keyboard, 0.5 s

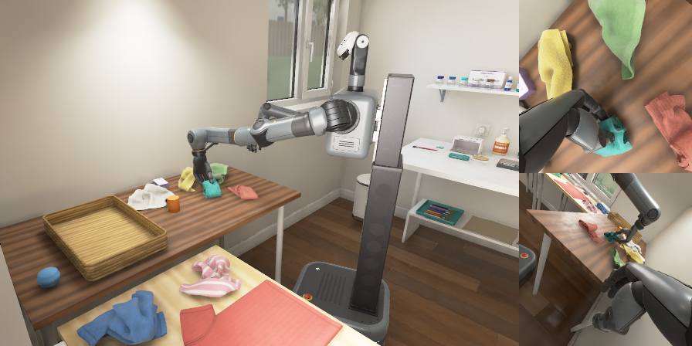R -4 538 1791, 0 100 -1, -56 -1 -83, 40, tips 17 18 124, 26 76 124, 6 75 125, -15 75 121. L -219 587 1389, 49 68 -54, 46 -73 -50, 8, tips 17 -34 124, 25 -59 125, 6 -59 125, -13 -53 121. Base. Camera 1378, 1 36 93, 100 -2 0

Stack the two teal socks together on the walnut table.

L> a7 f2 w6 i10 j8 z11 thumb 0 9 1 index 1 -8 1 middle 0 -7 0 ring -1 -10 -1
